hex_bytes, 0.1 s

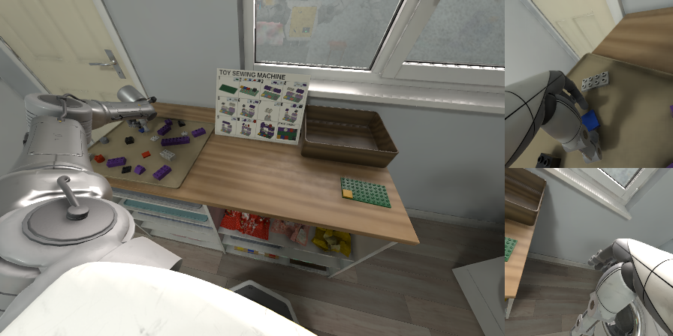R 596 285 105, 0 100 0, 63 0 78, 104, tips 9 -10 133, 25 112 135, 7 113 135, -11 113 131. L -575 524 743, 0 100 0, 85 0 -53, 26, tips 15 -22 122, 17 -80 123, 7 -47 80, -11 -43 71. Base. Head 24 48. Camera 534, 0 74 67, 100 0 0

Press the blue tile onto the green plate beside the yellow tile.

800800800800800800000800800800800800800800800800800800800800800800800800800D258067ED80080081A800800800800800800800800800800800800
